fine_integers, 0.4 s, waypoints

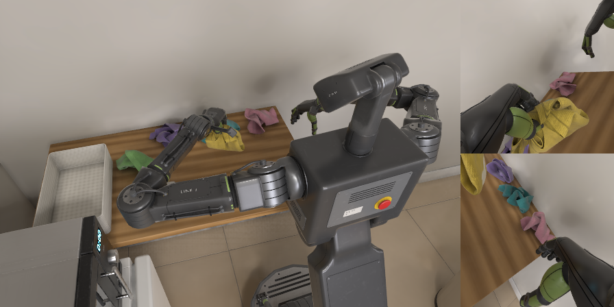R 433 -97 1010, 0 -1 -100, 90 43 -1, 84, tips 15 -3 125, 21 96 126, 4 97 125, -13 97 121, -28 96 107. L 446 230 1076, 30 -19 -93, -77 52 -36, 4, tips 17 -41 123, 21 -60 125, 4 -59 125, -12 -58 120, -27 -56 109. Base. Camera -444 442 1863, 68 -19 -71, -29 -95 -3
43268,-9744,100955,16807,26529,-127,8410,1479,-296,12459,2139,9569,12587,365,9658,12535,-1255,9683,12109,-2754,9601,10656,44593,23009,107633,-13719,25812,-4751,360,1710,-4113,12256,2133,-6043,12514,388,-5903,12521,-1212,-5818,12049,-2698,-5648,10899,0,0,0

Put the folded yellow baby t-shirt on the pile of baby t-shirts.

43275,-9720,100959,16805,26524,-121,8346,1473,-286,12461,2167,9649,12608,410,9598,12536,-1245,9724,12192,-2773,9767,10643,38031,33084,108443,-7445,29204,-5078,0,1648,-5153,11823,2083,-5149,12213,416,-5456,12335,-1212,-5800,12041,-2711,-5688,10901,-6,1,1
